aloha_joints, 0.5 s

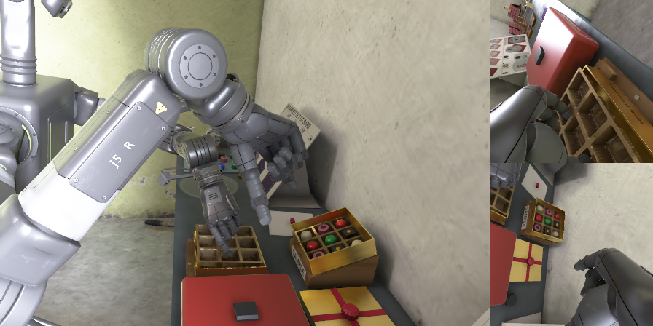R joints 76 68 -25 97 85 -90 -44, 499 -422 327, 44 -29 -85, 56 83 0, 72, tips 15 -12 123, 16 105 124, 6 44 75, -10 40 66, -21 39 60. L joints 75 9 -75 95 56 -64 -17, 477 -131 67, 41 4 -91, 1 100 5, 35, tips 15 -12 124, 15 -80 125, 6 -45 63, -10 -42 56, -22 -42 51. Torso joints 232. Base. Camera 362 -855 542, 18 92 -35, 98 -16 8
[1.304, 0.161, -1.304, 1.660, 0.969, -1.125, -0.290, 0.37, 0.015, -0.012, 0.124, 0.015, -0.080, 0.125, 0.006, -0.045, 0.063, -0.010, -0.042, 0.056, -0.022, -0.042, 0.051, 1.333, 1.182, -0.440, 1.699, 1.488, -1.570, -0.762, 0.75, 0.015, -0.012, 0.123, 0.016, 0.105, 0.124, 0.006, 0.044, 0.075, -0.010, 0.040, 0.066, -0.021, 0.039, 0.060, 0.232, 0.000, 0.000, 0.000]

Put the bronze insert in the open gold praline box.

[1.286, 0.156, -1.314, 1.640, 0.954, -1.104, -0.300, 0.21, 0.014, -0.021, 0.124, 0.016, -0.071, 0.125, 0.006, -0.045, 0.063, -0.011, -0.042, 0.057, -0.022, -0.042, 0.051, 1.333, 1.182, -0.440, 1.699, 1.488, -1.569, -0.763, 0.75, 0.015, -0.012, 0.123, 0.016, 0.106, 0.124, 0.006, 0.043, 0.075, -0.010, 0.040, 0.066, -0.022, 0.039, 0.061, 0.232, 0.000, 0.000, 0.000]
